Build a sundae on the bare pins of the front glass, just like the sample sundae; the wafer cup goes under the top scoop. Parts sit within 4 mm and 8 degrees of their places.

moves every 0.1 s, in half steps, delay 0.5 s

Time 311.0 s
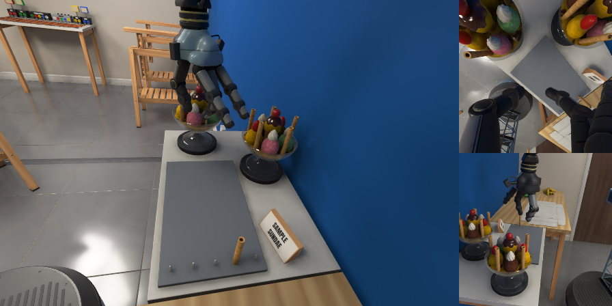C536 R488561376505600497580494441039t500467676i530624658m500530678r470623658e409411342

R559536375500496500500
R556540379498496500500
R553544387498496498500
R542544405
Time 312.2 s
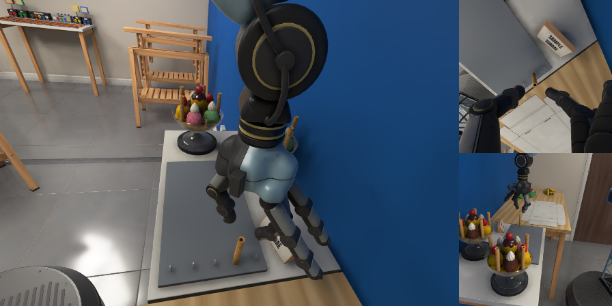C536 R519582309505600497586494450039t500467676i530624657m500530678r470623659e441424313

R500514502t500504500m500496500r500502498
R500530502t500505500m500494500
R498546502t500505500
R500550500t500505500m500494500
R498544500t500505500m500494500
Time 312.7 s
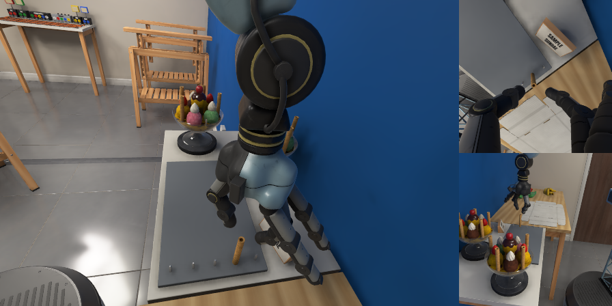C536 R519584308506600497586493449039t500467676i530624657m500530678r470623659e442425312

R500534500t500505500m500494500
R500518498t500505500m500494500
Rt500505500m500494500
Rt500505500m500494500
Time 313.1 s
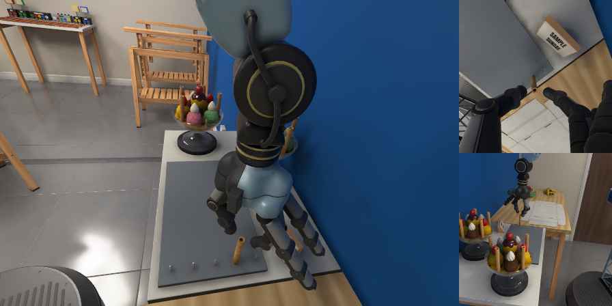C536 R519590309506600497586494449030t500472676i530624657m500525678r470622659e445428313

Rt500505500m500494500
Rt500505500m500494500
R500500500t500501500m500498499
Rt500504498i500498502m500493496r500501499
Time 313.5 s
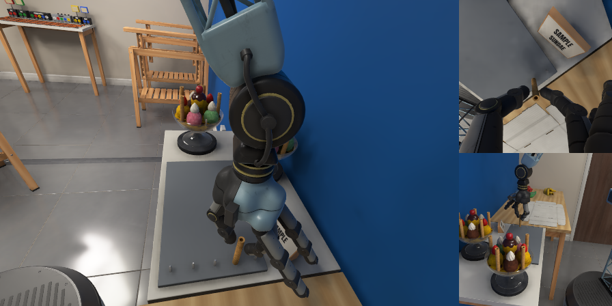C536 R519596308506600497586494449018t500477676i530624657m500518678r470622660e449432313

Rt500507497i500493506m500487494r500497502
Rt500509496m500485493r500493505
R500494500i500492506r500492506
R500482500t500509496i500492506r500495504
